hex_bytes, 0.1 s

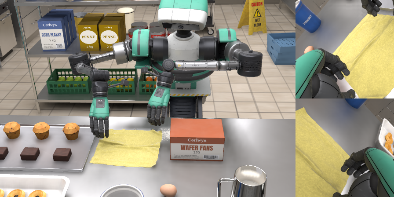R -197 800 1198, -1 100 2, 4 2 -100, 44, tips 15 17 124, 21 75 125, 4 77 125, -13 79 122, -27 78 109. L 4 779 1238, 0 100 1, 43 -1 90, 29, tips 15 -26 124, 21 -69 125, 4 -70 125, -12 -69 122, -27 -71 109. Camera 872, -2 48 88, 100 4 0

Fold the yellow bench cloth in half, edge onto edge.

7E58197DB7F7801816AEA80181880080082280080082F8008008267F48028197FF7DF730817804803740B378017E280380080080080081D800800800800800800800
